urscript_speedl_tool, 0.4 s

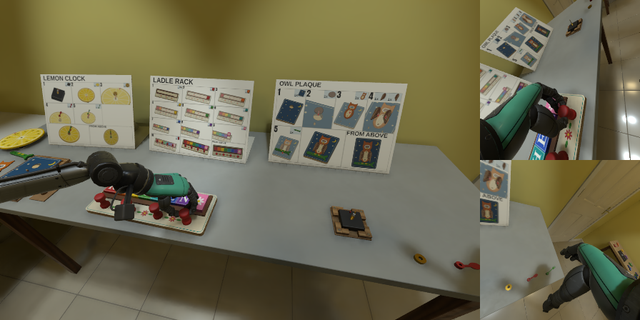R 474 224 183, 0 100 -1, 84 1 54, 96, tips 15 -12 123, 21 106 124, 4 106 125, -13 107 122, -28 104 102. L -166 436 321, -1 100 4, -89 1 -46, 16, tips 15 -32 123, 25 -67 125, 6 -60 123, -10 -42 56, -22 -41 51. Base. Head 11 32. Camera 494, -2 63 77, 100 3 0

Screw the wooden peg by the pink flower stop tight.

speedl(in_tool([0.000, 0.000, 0.000, 0.00, 0.00, 0.00]), a=5) # right
rq_move(0) # right
set_thumb([0.000, 0.000, 0.000]) # right
set_index([0.000, 0.000, 0.000]) # right
set_middle([0.000, 0.000, 0.000]) # right
set_ring([0.000, 0.000, 0.000]) # right
set_little([0.000, 0.000, 0.000]) # right
speedl(in_tool([0.006, -0.002, 0.000, 0.03, -0.01, 1.83]), a=5) # left
rq_move(251) # left
set_thumb([0.000, -0.003, -0.002]) # left
set_index([0.000, 0.000, 0.000]) # left
set_middle([0.000, 0.000, 0.000]) # left
set_ring([-0.002, -0.004, -0.004]) # left
set_little([0.000, 0.000, 0.000]) # left
set_base([0.000, 0.000, 0.000])
set_head([0.00, 0.00])
